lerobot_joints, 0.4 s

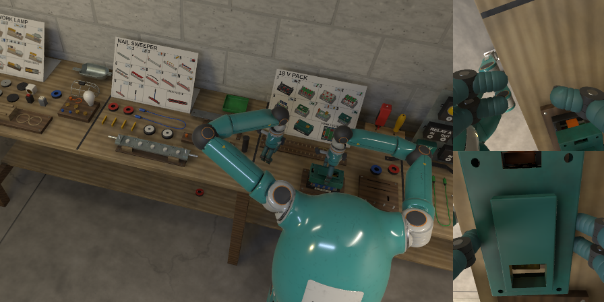R joints 106 34 -68 105 -85 94 -86, 386 32 88, -5 2 -100, 100 -1 -5, 78, tips 0 -50 146, 12 46 146, -12 46 146. L joints 135 99 -100 132 -66 86 36, 343 282 173, 0 0 -100, 93 -37 0, 33, tips 0 26 129, 12 -24 131, -12 -24 131. Torso joints 438. Base. Camera -786 299 1485, 64 10 -76, 22 -97 6
{"right_j1.pos": 105.7, "right_j2.pos": 33.8, "right_j3.pos": -68.3, "right_j4.pos": 104.6, "right_j5.pos": -84.7, "right_j6.pos": 93.6, "right_j7.pos": -85.9, "right_grip.pos": 62, "right_thumb_x.pos": 0.0, "right_thumb_y.pos": -49.7, "right_thumb_z.pos": 145.6, "right_index_x.pos": 11.5, "right_index_y.pos": 45.9, "right_index_z.pos": 146.4, "right_middle_x.pos": -11.5, "right_middle_y.pos": 45.8, "right_middle_z.pos": 146.5, "left_j1.pos": 135.3, "left_j2.pos": 99.1, "left_j3.pos": -99.5, "left_j4.pos": 132.5, "left_j5.pos": -66.4, "left_j6.pos": 86.5, "left_j7.pos": 36.0, "left_grip.pos": 26, "left_thumb_x.pos": 0.0, "left_thumb_y.pos": 26.1, "left_thumb_z.pos": 129.2, "left_index_x.pos": 11.5, "left_index_y.pos": -24.0, "left_index_z.pos": 130.6, "left_middle_x.pos": -11.5, "left_middle_y.pos": -24.1, "left_middle_z.pos": 130.7, "t1.pos": 437.8, "forward.pos": 0.0, "left.pos": 0.0, "turn_left.pos": 0.0}

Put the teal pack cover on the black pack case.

{"right_j1.pos": 105.9, "right_j2.pos": 33.9, "right_j3.pos": -68.8, "right_j4.pos": 106.9, "right_j5.pos": -86.6, "right_j6.pos": 93.1, "right_j7.pos": -83.8, "right_grip.pos": 50, "right_thumb_x.pos": 0.0, "right_thumb_y.pos": -34.8, "right_thumb_z.pos": 144.7, "right_index_x.pos": 11.5, "right_index_y.pos": 34.5, "right_index_z.pos": 145.7, "right_middle_x.pos": -11.5, "right_middle_y.pos": 34.4, "right_middle_z.pos": 145.6, "left_j1.pos": 135.3, "left_j2.pos": 99.1, "left_j3.pos": -99.5, "left_j4.pos": 132.5, "left_j5.pos": -66.4, "left_j6.pos": 86.5, "left_j7.pos": 36.0, "left_grip.pos": 27, "left_thumb_x.pos": 0.0, "left_thumb_y.pos": 26.0, "left_thumb_z.pos": 129.3, "left_index_x.pos": 11.5, "left_index_y.pos": -24.3, "left_index_z.pos": 130.7, "left_middle_x.pos": -11.5, "left_middle_y.pos": -24.3, "left_middle_z.pos": 130.7, "t1.pos": 437.8, "forward.pos": 0.0, "left.pos": 0.2, "turn_left.pos": 0.0}
